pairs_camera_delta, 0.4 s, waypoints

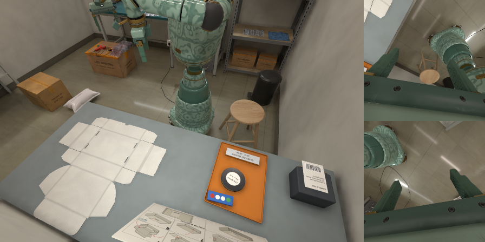R -418 -540 988, 8 71 70, -89 37 -27, 94. L -165 -309 779, 7 61 79, -4 -79 61, 94. Base. Camera 1534, -3 -66 -75

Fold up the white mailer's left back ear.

R: position x=+0 y=+0 z=+0 | L: position x=-17 y=-3 z=+2 rotation rx=+0.5 ry=-19.4 rz=-15.9 | base forward=+0 left=+0 turn_left=+0.0
